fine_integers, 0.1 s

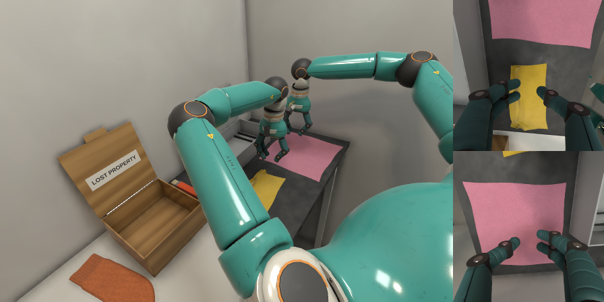R 608 -191 908, 4 2 -100, 88 47 4, 26, tips 0 -22 146, 12 21 147, -12 21 147. L 519 -23 910, 4 3 -100, -88 -47 -5, 25, tips 0 22 145, 12 -21 147, -12 -21 146. Base. Camera -17 327 1392, 77 -28 -57, -41 -91 -11
60814,-19051,90821,16011,26784,613,2620,0,-2242,14561,1151,2116,14685,-1152,2061,14675,51946,-2316,91011,-26523,15973,-351,2545,0,2177,14534,1152,-2089,14663,-1151,-2067,14637,0,0,0

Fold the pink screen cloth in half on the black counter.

62058,-24245,92254,16036,26808,437,2632,0,-2252,14558,1152,2100,14706,-1152,2055,14634,53252,-7571,92425,-26657,16037,-320,2562,0,2131,14559,1152,-2145,14657,-1151,-2079,14648,2,-1,0
